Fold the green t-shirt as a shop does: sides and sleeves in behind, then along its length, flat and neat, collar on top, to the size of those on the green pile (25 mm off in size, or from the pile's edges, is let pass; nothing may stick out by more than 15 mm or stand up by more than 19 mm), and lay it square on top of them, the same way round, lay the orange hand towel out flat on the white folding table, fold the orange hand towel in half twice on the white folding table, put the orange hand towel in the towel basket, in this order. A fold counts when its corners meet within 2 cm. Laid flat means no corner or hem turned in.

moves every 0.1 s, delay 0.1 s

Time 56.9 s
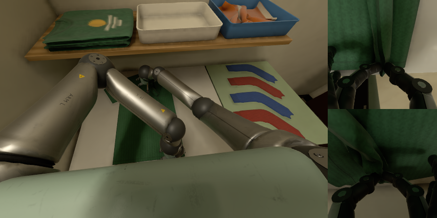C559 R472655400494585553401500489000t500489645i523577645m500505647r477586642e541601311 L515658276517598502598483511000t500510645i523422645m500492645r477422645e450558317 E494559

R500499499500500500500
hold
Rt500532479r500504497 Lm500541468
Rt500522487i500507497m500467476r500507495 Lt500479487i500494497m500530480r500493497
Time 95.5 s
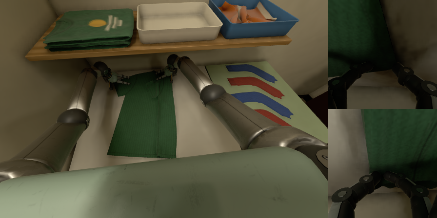C559 R511661424495590543401500489003t500489645i523603628m500510646r477603629e549591319 L407660408495590544401500489027t500523645i523399630m500479646r477397629e413600296 E494559

Ri500501498 L505504498t500495500m500504500
Rt500498501i500499501 L504504499t500495500m500504500
Ri500498502 L504504499t500495500m500504501
L505504498499500499500t500495500m500504501
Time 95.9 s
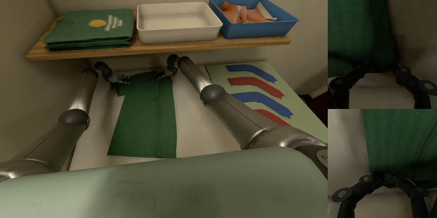C559 R511660424495590543401500489003t500489645i523603629m500510646r477603629e549591319 L408660409495590544401499489019t500520645i523399630m500483646r477397629e414600296 E494559

Ri500502498 L505504498t500495500m500504500
Rt500498501i500502498 L504504498t500495500m500505500
L504504498t500495500m500505500
L504504498t500495500
